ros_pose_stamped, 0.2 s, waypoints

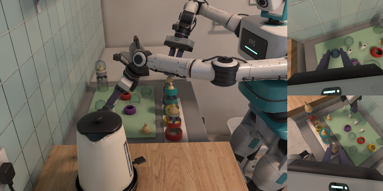R 457 -129 158, 38 31 -87, 64 -77 0, 23. L 744 -16 97, 56 -21 -80, -35 -94 0, 41. Base. Camera 738 1024 679, -12 -87 -47, -99 16 -4
right_pose: {position: {x: 0.4566, y: -0.1293, z: 0.1577}, orientation: {x: -0.910, y: -0.326, z: -0.242, w: 0.086}}
right_gripper: {position: 0.0231}
left_pose: {position: {x: 0.7442, y: -0.0161, z: 0.0971}, orientation: {x: 0.934, y: -0.167, z: 0.311, w: 0.057}}
left_gripper: {position: 0.0413}
base: {forward: 0.0000, left: 0.0000, turn_left: 0.000}

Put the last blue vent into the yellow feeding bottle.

right_pose: {position: {x: 0.4574, y: -0.1293, z: 0.1578}, orientation: {x: -0.908, y: -0.329, z: -0.242, w: 0.090}}
left_pose: {position: {x: 0.7444, y: -0.0165, z: 0.0966}, orientation: {x: 0.933, y: -0.170, z: 0.311, w: 0.058}}
left_gripper: {position: 0.0368}
base: {forward: -0.0006, left: 0.0001, turn_left: -0.001}
